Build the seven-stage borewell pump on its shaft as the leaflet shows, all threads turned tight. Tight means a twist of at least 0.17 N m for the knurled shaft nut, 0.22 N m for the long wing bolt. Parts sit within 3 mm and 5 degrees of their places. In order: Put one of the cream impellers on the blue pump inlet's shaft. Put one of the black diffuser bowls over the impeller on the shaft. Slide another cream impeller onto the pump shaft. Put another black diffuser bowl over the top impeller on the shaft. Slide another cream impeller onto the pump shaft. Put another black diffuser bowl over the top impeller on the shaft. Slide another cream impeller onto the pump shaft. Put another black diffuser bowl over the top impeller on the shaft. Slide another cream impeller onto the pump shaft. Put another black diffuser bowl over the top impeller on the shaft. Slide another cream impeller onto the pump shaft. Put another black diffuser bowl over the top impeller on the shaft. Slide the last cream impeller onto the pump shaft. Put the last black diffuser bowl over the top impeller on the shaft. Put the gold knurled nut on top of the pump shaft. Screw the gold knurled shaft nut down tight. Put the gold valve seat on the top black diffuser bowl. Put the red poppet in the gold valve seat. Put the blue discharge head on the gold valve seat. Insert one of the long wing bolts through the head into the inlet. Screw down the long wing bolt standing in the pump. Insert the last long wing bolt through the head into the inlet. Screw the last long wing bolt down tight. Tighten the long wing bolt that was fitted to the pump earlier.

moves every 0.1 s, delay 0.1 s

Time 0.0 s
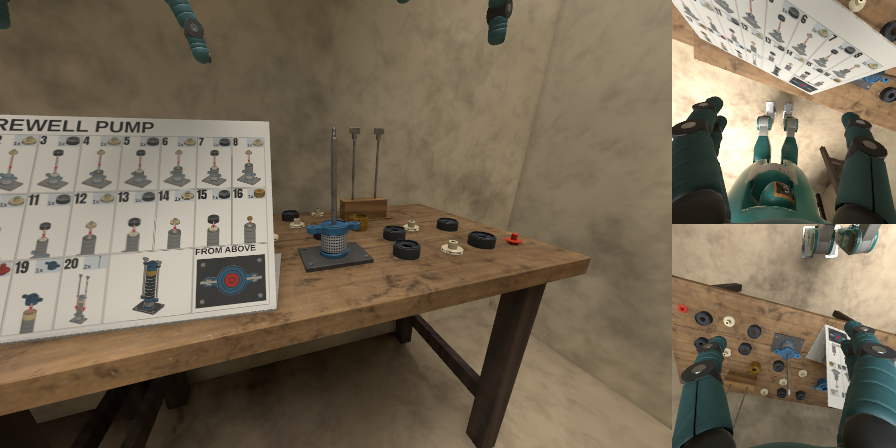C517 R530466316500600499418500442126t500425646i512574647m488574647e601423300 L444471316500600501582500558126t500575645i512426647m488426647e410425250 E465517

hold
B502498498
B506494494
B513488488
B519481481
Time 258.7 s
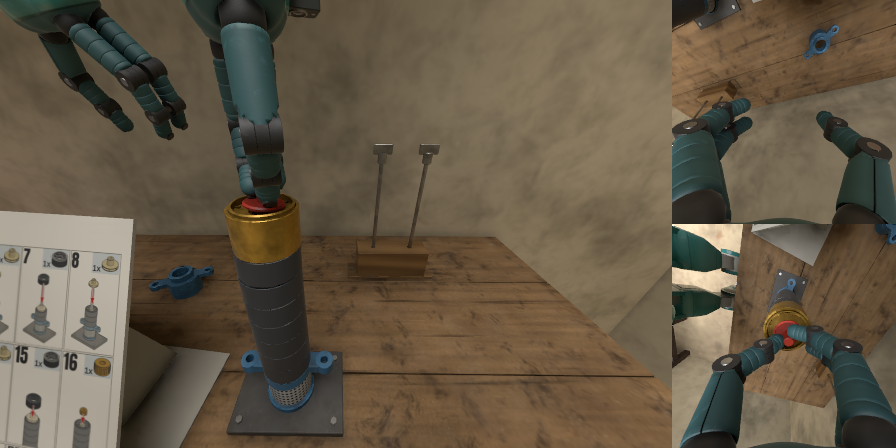C529 R486515290502600498464503593012t500492644i512512644m488532646e560459291 L439505324514593535407500537073t500546645i512456646m488456646e377445254 E500529

R502513503
R503514503
R503513504
hold
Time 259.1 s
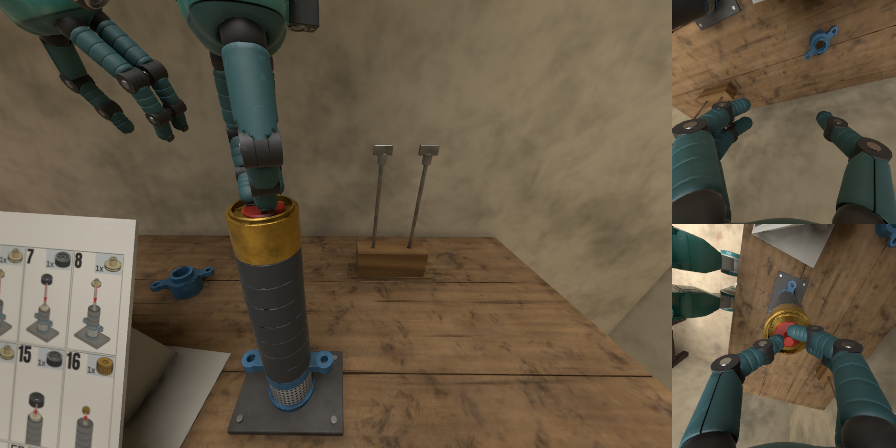C529 R486516290501600498464503593012t500493643i512512644m488533647e560460291 L439506324514593535407500537073t500546645i512456646m488456646e377445254 E500529

hold
R503509504t500503499i500495498
R503505504t500501500i500498500
R503500504t500499500i500501500m500501500
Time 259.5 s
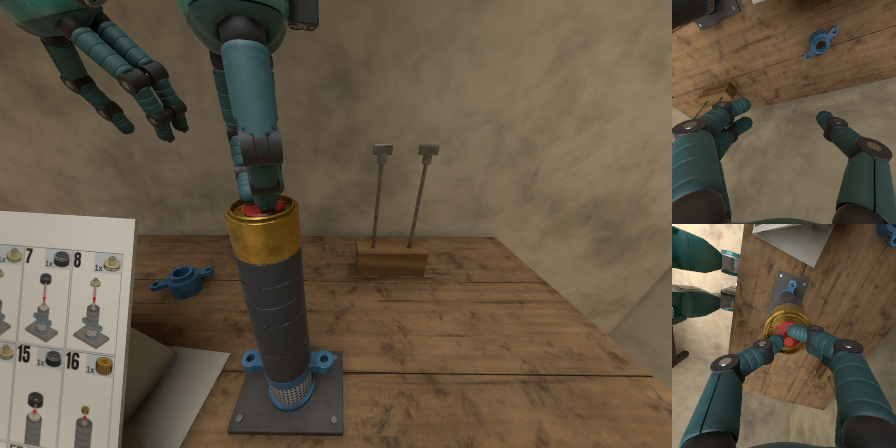C529 R486516290502600497464503593013t500492643i512511644m488533647e560460291 L439506324514593534407500537073t500546645i512456646m488456646e377445254 E500529

R503496503t500498500i500503500m500503500 L500499501
R502489502t500497500i500504500m500504500
R501482501500500500500m500502500e501486498
R501479500t500496500i500504501m500498500
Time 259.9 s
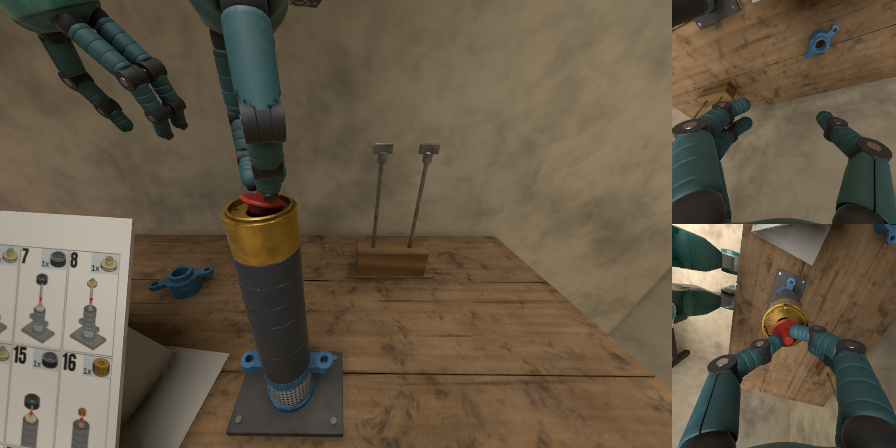C529 R486511291502600498464503593019t500489643i512515644m488536646e560456290 L439505324514593535407500537073t500546645i512456646m488456646e376445253 E500529

R502478501500499500500t500490502i500505502m500495500
R510477504501493499500t500489502i500506502m500494500
R520476508503487499500i500505502m500493500
R528483512505482499500t500495501m500493500
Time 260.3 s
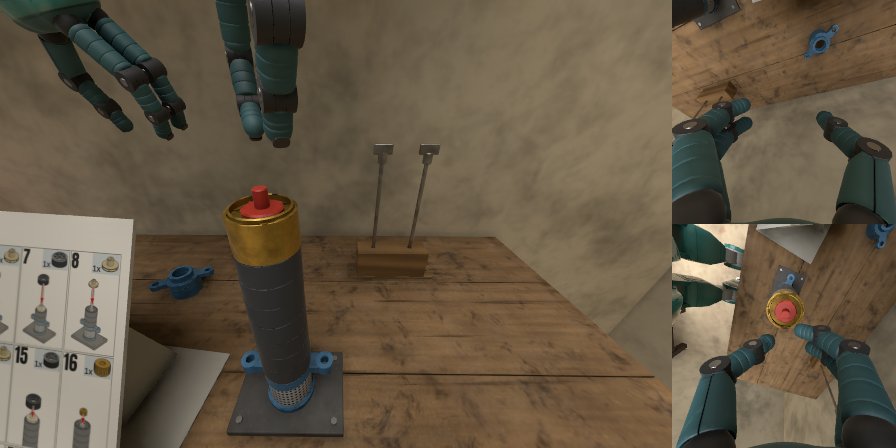C529 R491500293503600500455501589029t500479645i512521646m488530647e564450289 L439505324514593535407500537073t500546645i512456646m488456646e377445253 E500529

R533493515506479498500i500502501m500493500
R534499515506478498500
R535501516506478497500i500501500
R536503516506478497500
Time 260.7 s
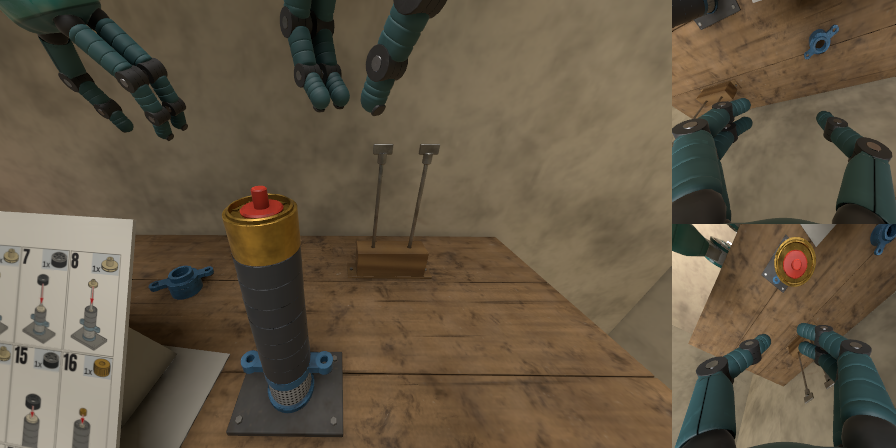C529 R506498300504599510428495569029t500477645i512522647m488523647e578450287 L439505324514593535407500537073t500546645i512456646m488456646e377445253 E500529

R535504516506478498500
R535504516506478498500
R535504516506478497500e535502485
R535505516506478497500e535502483
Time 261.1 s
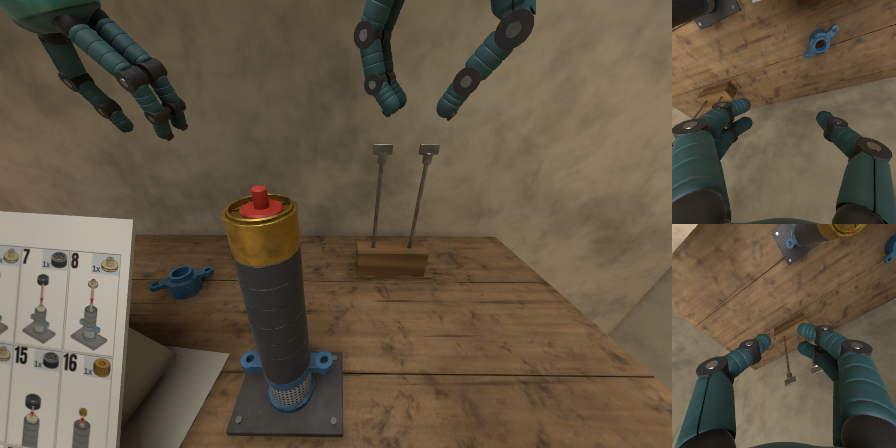C529 R519500306502598519411493545029t500477645i512523647m488523647e590452283 L439505324514593535407500537073t500546645i512456646m488456646e376445253 E500529

R535506516506478498500e535504481
R536506516505478498500
R536505516506477497500
R535505515506477497500
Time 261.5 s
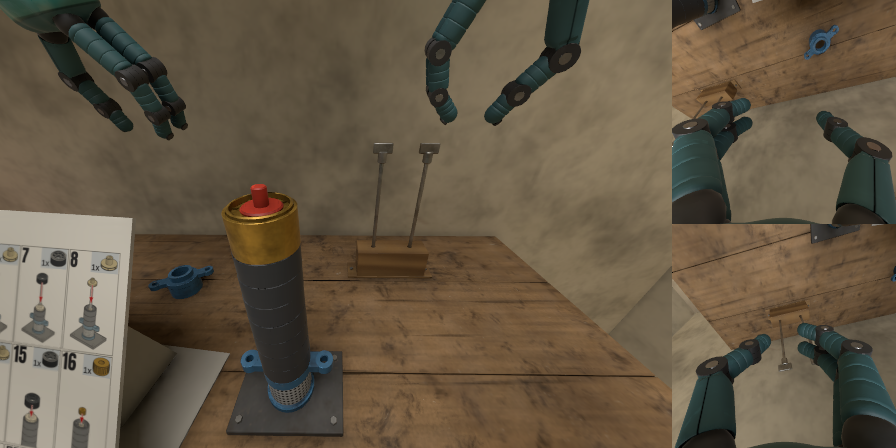C529 R535502314497596527401493512029t500477645i512523647m488523647e606453275 L439505324514593535407500537073t500546645i512456646m488456646e376445254 E500529

R535506515506478498500
R536506516506478498500
R536505516506478497500
R532504515505483498500
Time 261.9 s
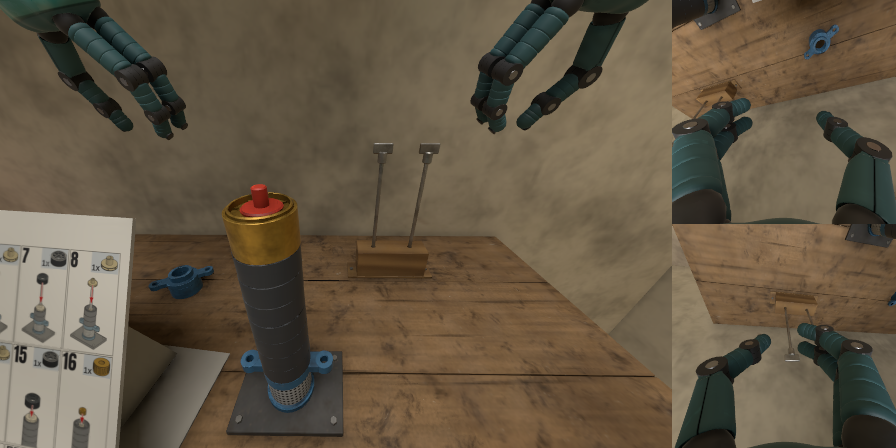C529 R552504322488593534404498473029t500477645i512523647m488523647e621456260 L439505324514593535407500537073t500546645i512456646m488456646e376445254 E500529

R526504513503488499500
R515503507502493499500
hold
hold
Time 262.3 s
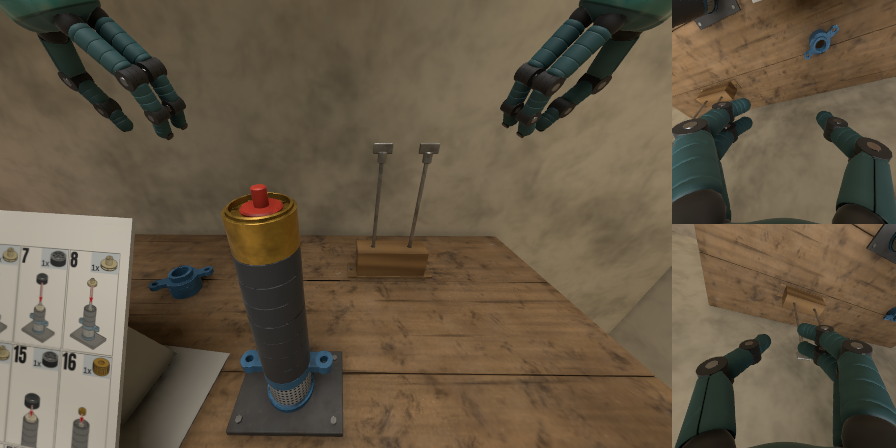C529 R560505325485592535407500462029t500477645i512523647m488523647e625457256 L439505324514593535407500537073t500546645i512456646m488456646e376445254 E500529

hold
hold
hold
R500501500
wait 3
